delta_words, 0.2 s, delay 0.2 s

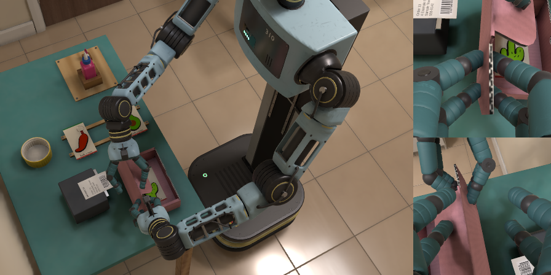R -121 1385 608, 18 71 -68, -97 1 -25, 46, tips 19 -31 131, 19 31 131, -19 31 131, -19 -38 132. L -87 1447 567, -37 64 67, 88 0 48, 0, tips 18 8 130, 19 -4 130, -19 -6 131, -19 6 130. Base. Camera 1574, 6 87 48, 100 -7 0

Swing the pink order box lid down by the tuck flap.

R right 4 up 2 away 1 tipleft 1 close 1i500500500m500500500r500507500 L up 1 tipaway 0t501477486i500531477m500535473r500466474 B500500500
